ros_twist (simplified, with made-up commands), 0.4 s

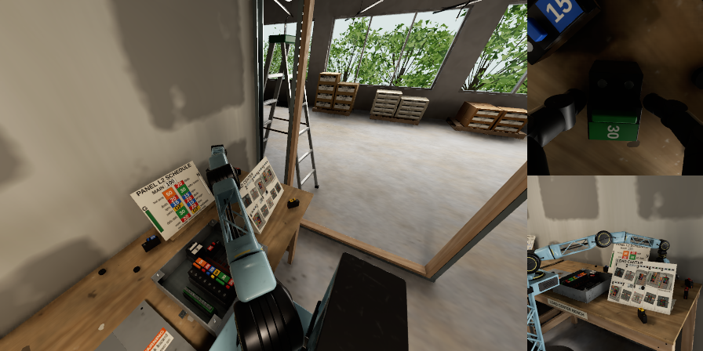R 797 -594 42, 0 0 -100, 71 -71 0, 63, tips 0 -44 175, 30 125 157, 0 42 178, -30 125 157. Base. Camera -13 128 836, 44 -70 -56, -84 -53 0

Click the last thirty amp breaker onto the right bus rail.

twist: {linear: {x: 0.000, y: 0.000, z: 0.000}, angular: {x: 0.00, y: 0.00, z: 0.00}}
gripper: {position: 0.056}
thumb: {thumb_x: 0.000, thumb_y: 0.012, thumb_z: 0.000}
index: {index_x: 0.000, index_y: 0.000, index_z: 0.000}
middle: {middle_x: 0.000, middle_y: -0.013, middle_z: 0.000}
ring: {ring_x: 0.000, ring_y: 0.000, ring_z: 0.000}
cmd_vel: {linear: {x: 0.000, y: 0.000}, angular: {z: 0.000}}
